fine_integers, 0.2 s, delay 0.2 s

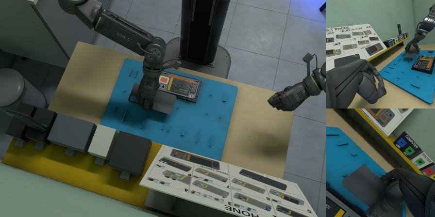R 503 -63 60, 0 -1 -100, 100 -1 0, 73, tips 13 -2 104, 17 84 106, 3 82 105, -10 83 102, -23 80 90. L 433 323 145, 0 -51 -86, -86 44 -25, 0, tips 14 -33 90, 16 -43 91, 6 -37 57, -8 -35 51, -18 -34 46. Base. Camera 855 113 1068, -30 -12 -95, -28 96 -3
50337,-6287,5984,22242,22088,-55,7272,1262,-223,10443,1746,8391,10592,277,8226,10516,-1002,8295,10218,-2314,7955,8989,43267,32285,14450,13912,-24338,6585,0,1435,-3329,8970,1620,-4258,9089,571,-3697,5677,-823,-3469,5058,-1759,-3405,4577,0,0,0

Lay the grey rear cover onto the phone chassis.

42529,-341,5569,22252,22124,-112,5778,1231,478,10522,1748,8302,10626,294,7697,10521,-1044,8163,10222,-2308,7972,8982,43256,32327,14455,13915,-24341,6580,10,1506,-3520,8919,1719,-4078,9003,569,-3697,5688,-830,-3467,5051,-1807,-3404,4510,-3,-15,1
